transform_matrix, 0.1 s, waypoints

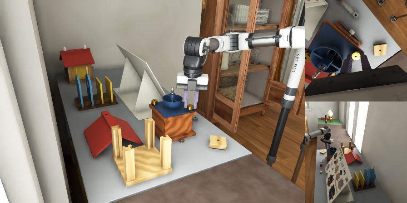R 706 -151 893, -1 0 -100, -82 57 0, 24. Base. Camera 1183 533 1288, -38 -82 -42, -91 42 0
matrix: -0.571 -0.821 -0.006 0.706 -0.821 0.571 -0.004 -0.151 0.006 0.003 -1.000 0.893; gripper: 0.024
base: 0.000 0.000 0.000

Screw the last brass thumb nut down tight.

matrix: -0.563 -0.827 -0.005 0.706 -0.827 0.563 -0.002 -0.150 0.005 0.003 -1.000 0.893; gripper: 0.034
base: 0.001 0.000 0.000
